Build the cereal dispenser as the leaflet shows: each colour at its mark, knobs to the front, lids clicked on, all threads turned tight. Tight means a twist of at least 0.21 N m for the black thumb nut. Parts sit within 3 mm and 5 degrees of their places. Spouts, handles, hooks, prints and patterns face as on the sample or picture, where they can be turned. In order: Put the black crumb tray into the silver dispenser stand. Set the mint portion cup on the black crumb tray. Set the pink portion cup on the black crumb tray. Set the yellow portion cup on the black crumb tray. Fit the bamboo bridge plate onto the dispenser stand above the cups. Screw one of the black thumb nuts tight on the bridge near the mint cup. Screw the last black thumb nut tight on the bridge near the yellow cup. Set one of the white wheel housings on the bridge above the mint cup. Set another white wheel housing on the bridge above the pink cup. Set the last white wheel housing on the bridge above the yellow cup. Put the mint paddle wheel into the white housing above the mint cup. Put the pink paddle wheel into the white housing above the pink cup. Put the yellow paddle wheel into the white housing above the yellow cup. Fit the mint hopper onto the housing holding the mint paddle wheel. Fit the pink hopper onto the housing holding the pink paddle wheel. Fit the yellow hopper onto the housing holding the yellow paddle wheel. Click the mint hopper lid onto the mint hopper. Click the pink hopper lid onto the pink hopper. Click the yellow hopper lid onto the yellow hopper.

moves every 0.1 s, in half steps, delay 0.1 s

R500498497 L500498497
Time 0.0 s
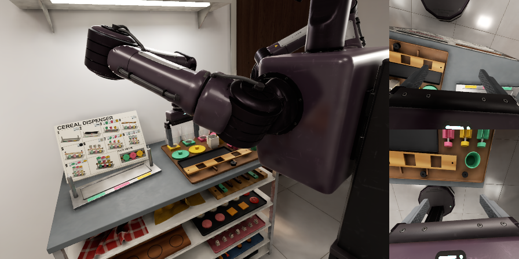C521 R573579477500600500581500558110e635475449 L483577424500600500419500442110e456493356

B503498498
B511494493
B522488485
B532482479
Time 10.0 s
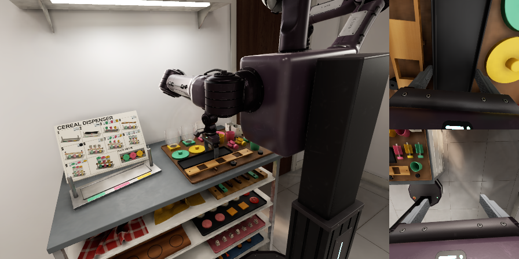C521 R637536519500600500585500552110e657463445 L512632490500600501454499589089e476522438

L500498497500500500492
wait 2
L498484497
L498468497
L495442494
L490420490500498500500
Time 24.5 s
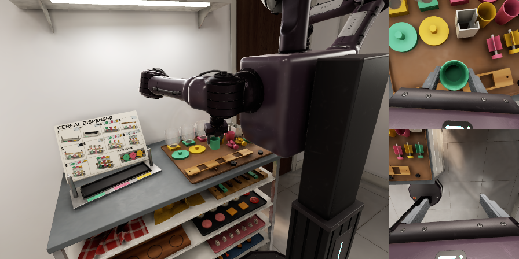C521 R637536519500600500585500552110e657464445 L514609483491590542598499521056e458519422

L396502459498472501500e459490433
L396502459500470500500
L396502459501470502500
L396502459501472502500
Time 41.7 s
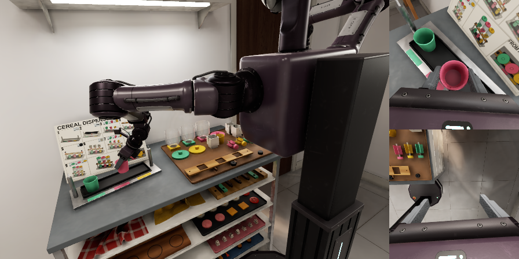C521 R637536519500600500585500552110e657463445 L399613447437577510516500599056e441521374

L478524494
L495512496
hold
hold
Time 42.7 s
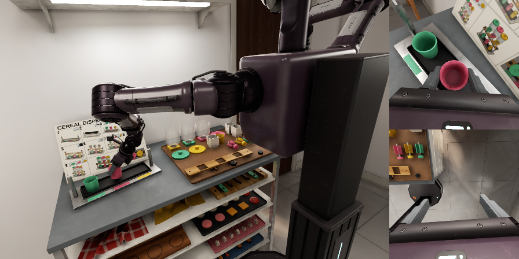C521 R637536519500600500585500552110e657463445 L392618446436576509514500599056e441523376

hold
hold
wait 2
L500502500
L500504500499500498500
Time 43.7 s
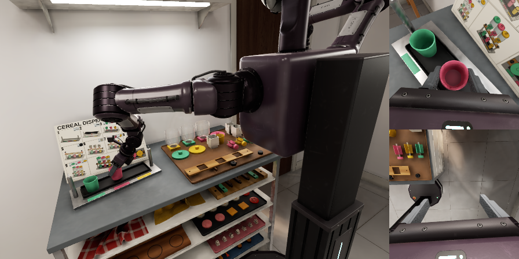C521 R637536519500600500585500552110e657463445 L392620447437577509514500599056e441524377

L502508499
L502506499
L502506499
hold
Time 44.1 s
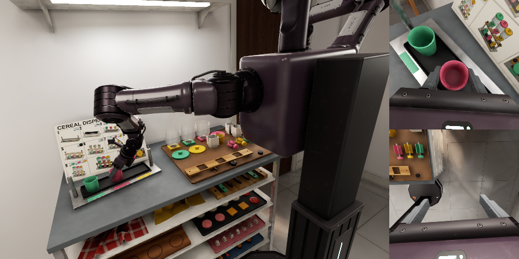C521 R637536519500600500585500552110e657463445 L392622447437577509514500599056e441525378

L502498499500500500500
hold
hold
hold
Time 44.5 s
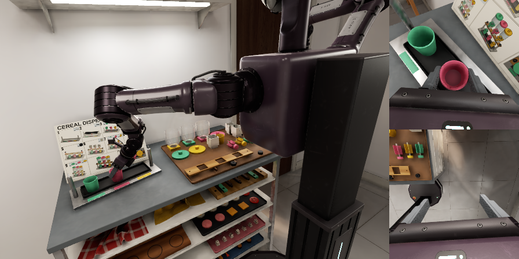C521 R637536519500600500585500552110e657463445 L392622447436577509514500599056e441525378

hold
hold
L500498497500500500514
hold
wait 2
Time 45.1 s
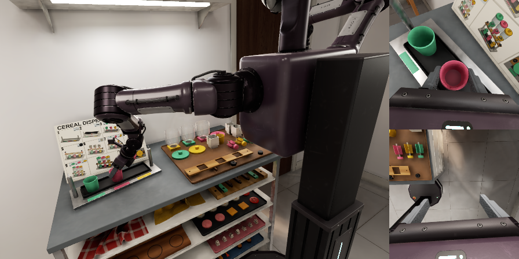C521 R637536519500600500585500552110e657463445 L392622447436577509514500599057e441525378

hold
L502488499
L502472499
L504446499500504500500
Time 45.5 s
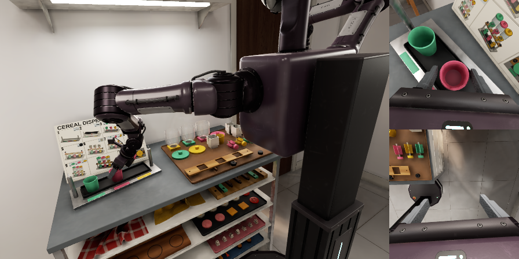C521 R637536519500600500585500552110e657463445 L392621447436577509514500599070e441524377

L507424500502508499506
L522412506500512497500
L542412517499518496500
L563426526498524497500
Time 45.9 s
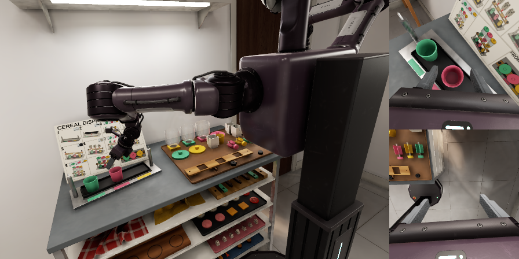C521 R637536519500600500585500552110e657463445 L395606447438577513519499598070e441521369

L581444533498526497500
L591464538498526497500e499484513
L597480538499528496500e498484518
L600490539499530496500
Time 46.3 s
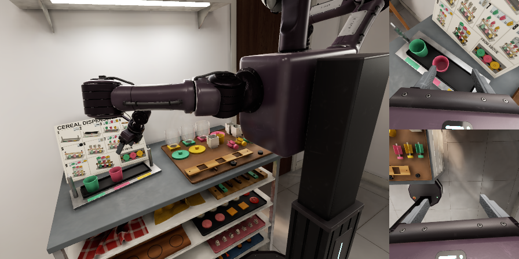C521 R637536519500600500585500552110e657463445 L411594454443579523538500593076e442518367

L601498538498532497500
L603504539496532495500
L601508540496534495500
L599508544496534495500e501490546
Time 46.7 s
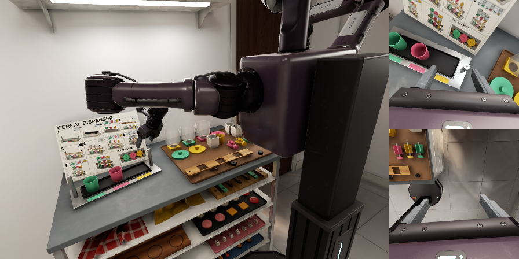C521 R637536519500600500585500552110e657463445 L433593463452581534559500581076e442516372

L599510544496534495500e503488552
L598508547496536495500e505492558
L595508550496536495500e507496561
L592508552498536497500e511492563
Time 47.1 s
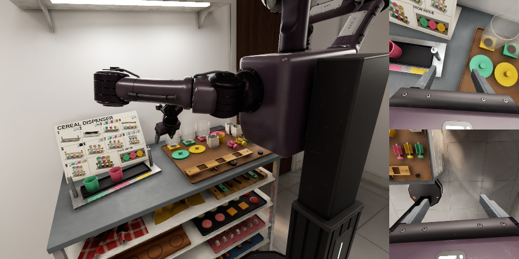C521 R637536519500600500585500552110e657463445 L455595473465584543578500563076e442514383

L591508555498536497500
L591508558496536498500
L589508559496536498500
L586508561496536498500
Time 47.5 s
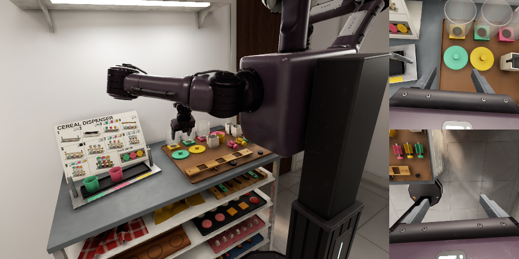C521 R637536519500600500585500552110e657463445 L475598486479586548592500539076e446513398

L583508563496534498500e535500576
L583506566496534498500e542500578
L580508566494532499500e546504573
L576508568494532499500e552504571
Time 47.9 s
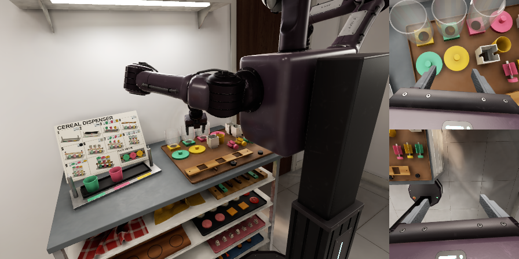C521 R637536519500600500585500552110e657463445 L494600500493588548599500514076e453513414

L576506571497530500500
L573508570497528500500
L574514568497528500500
L571522567497526500500
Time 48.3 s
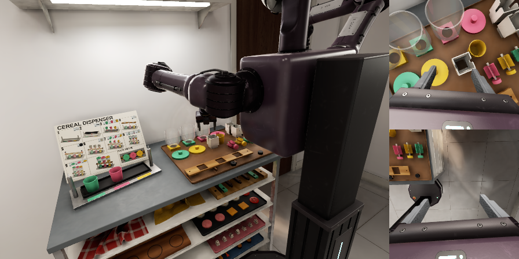C521 R637536519500600500585500552110e657463445 L511602516504589544600500490076e466515429

L570528566498524501500
L561538557498518501500
L546548543500514500500
L525544524500508500500
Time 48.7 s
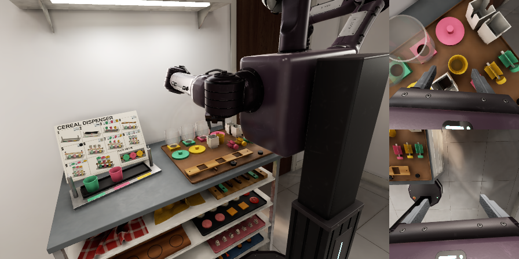C521 R637536519500600500585500552110e657463444 L527609531511591541596500473076e483520442

L507532507
L500516500
hold
hold
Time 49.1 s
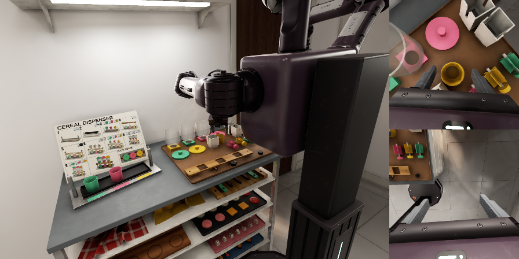C521 R637536519500600500585500552110e657463444 L531616535513591540595500469076e489526445

L499498496
hold
L498506497
L498516497
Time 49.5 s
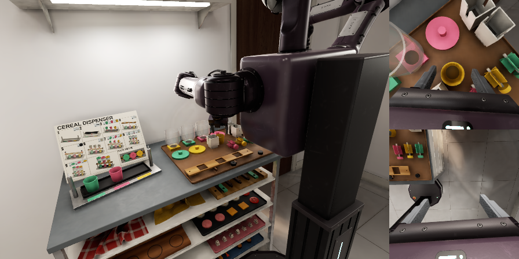C521 R637536519500600500585500552110e657463444 L531617535513591540595500469076e489526445

L496528495
L498536497
L500532497
L500522497
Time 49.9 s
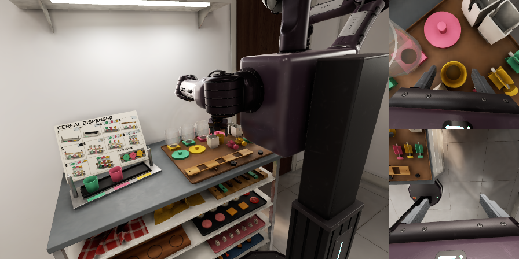C521 R637536519500600500585500552110e657463444 L530623535513591540595500470076e490529445

L498512497
hold
hold
L499496496502500499475
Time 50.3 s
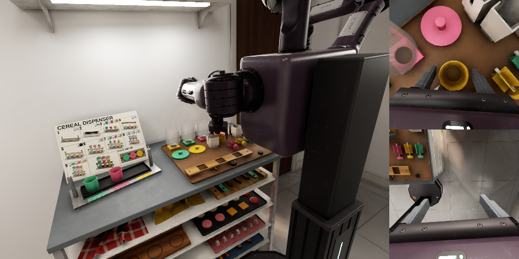C521 R637536519500600500585500552110e657463444 L530626535513591540595500469076e491531445

hold
L499498498500500500500
hold
hold
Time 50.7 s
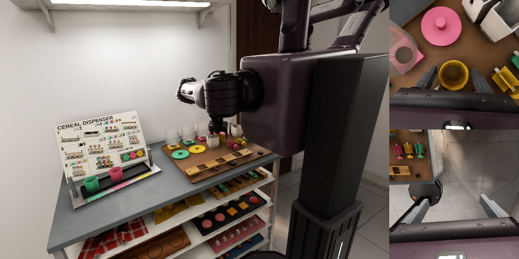C521 R637536519500600500585500552110e657463444 L530626535513591541595500470067e491531445

hold
L499498496
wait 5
L496498495
hold
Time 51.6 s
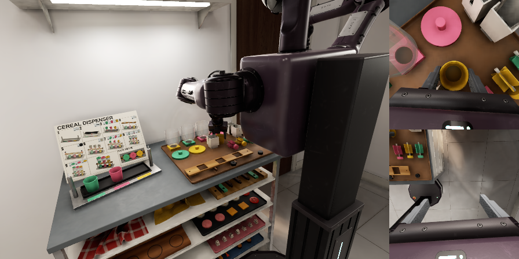C521 R637536519500600500585500552110e657463444 L530626535513591540595500469056e491531445

hold
hold
L500486497
L499470496
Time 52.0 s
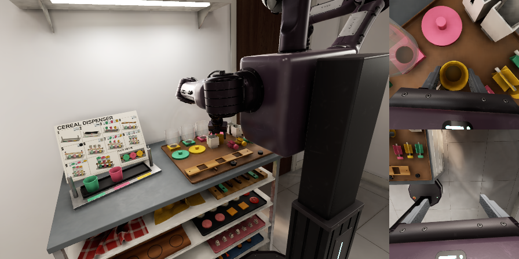C521 R637536519500600500585500552110e657463444 L530626534513591540595500469056e490531445

L498444497500496500500
L498422494500494500500
L495404494500490500500
L493396490500488500500e491440494
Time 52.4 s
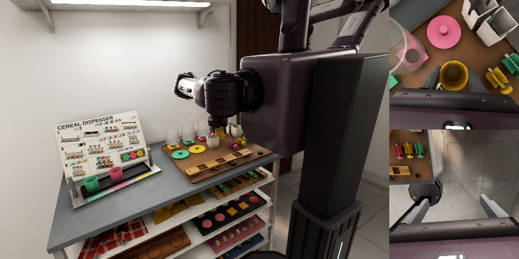C521 R637536519500600500585500552110e657463444 L530615534512591541596500472056e488525444

L489394488500488500500
L487396485500486500500
L479400478499484498500
L474400472500484500500
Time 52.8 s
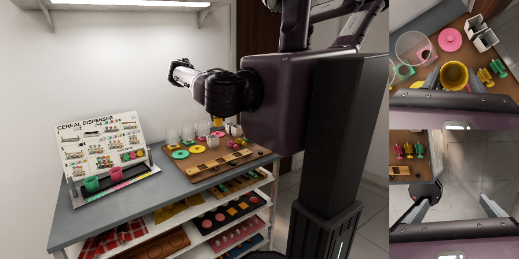C521 R637536519500600500585500552110e657463444 L528592532508590542598500481056e484512441

L466408463500484500500
L456416453498484501500
L446432443498484501500
L438452431500482500500
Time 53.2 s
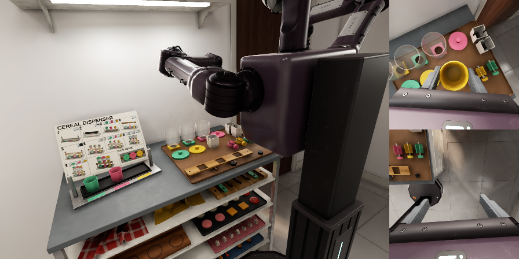C521 R637536519500600500585500552110e657463444 L520572525502590542600500494056e477501434

L430478424499482498500
L426498422499482498500e441496439
L425510424500482500500
L423516425498482501500
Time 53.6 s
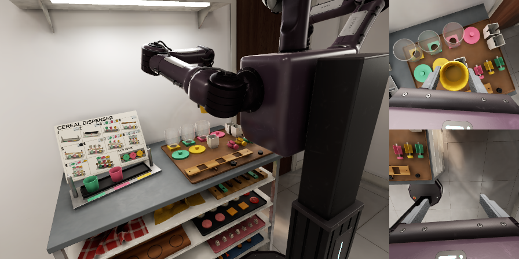C521 R637536519500600500585500552110e657463445 L506566510497590543600500507056e463498421

L423518428498482501500
L419518433500482500500
L416520435500480500500
L414518439500480500500
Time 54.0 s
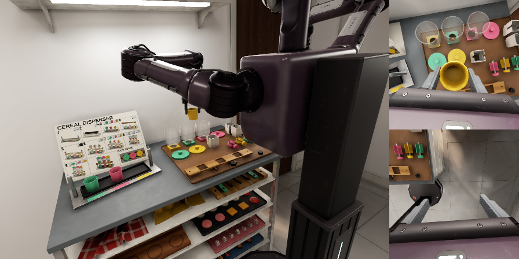C521 R637536519500600500585500552110e657463445 L488570494491590542598500521056e452501406

L409518442500482500500e473514428
L407518446500482500500
L408516451500482500500
L406518455498482501500
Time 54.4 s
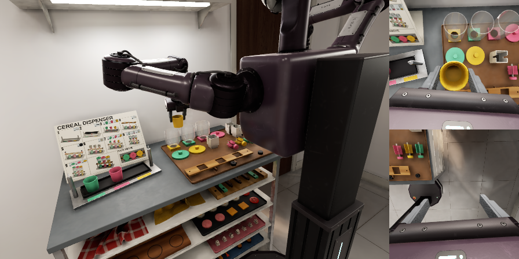C521 R637536519500600500585500552110e657463445 L469574482485590540594500535056e445505389

L402518460500484500500
L401518463500484500500
L403520464500484500500
L405524468500486500500
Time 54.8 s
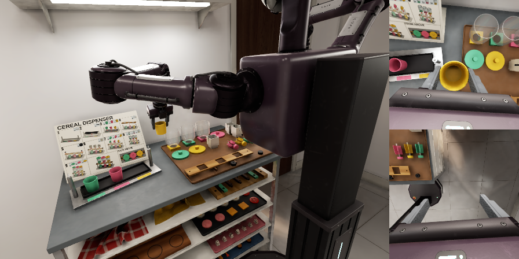C521 R637536519500600500585500552110e657463445 L447578474481591537589500547056e442511376

L406532469501486502500e499514471
L411542469501486502500e499514478
L418554473501488502500e499516486
L434570476500490500500
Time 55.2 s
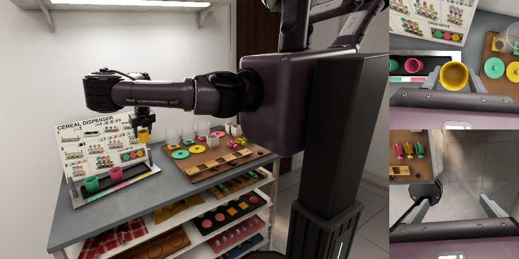C521 R637536519500600500585500552110e657463445 L426586467477591535583500556056e442515369

L458584483500494500500
L481594491501496502500
L496594498
L502584499
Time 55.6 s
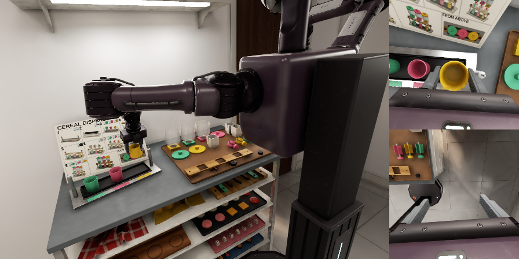C521 R637536519500600500585500552110e657463445 L415604464475591534580500560056e441520369

L504558499
L503534498
L502514499
L502504499
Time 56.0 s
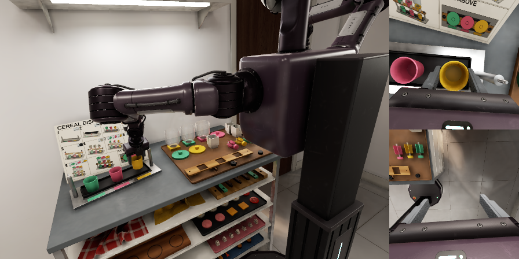C521 R637536519500600500585500552110e657463445 L415618464474590534580500560056e441524372

hold
hold
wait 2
L503496500
hold
